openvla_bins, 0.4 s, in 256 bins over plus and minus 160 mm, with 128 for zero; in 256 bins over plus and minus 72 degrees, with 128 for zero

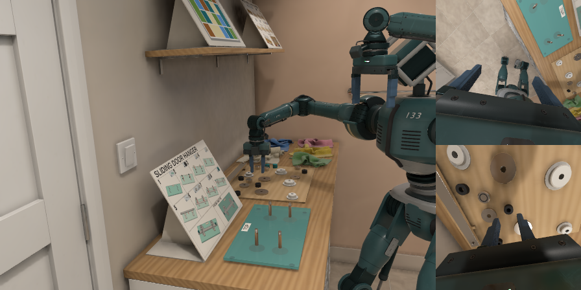R 172 108 1625, 5 97 22, 95 3 -31, 36. L 417 -119 1009, 5 97 23, -40 -19 90, 110. Base. Camera 570, -5 -97 -23

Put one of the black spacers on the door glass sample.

130 155 134 128 128 128 84 128 128 128 128 128 128 255 128 128 128
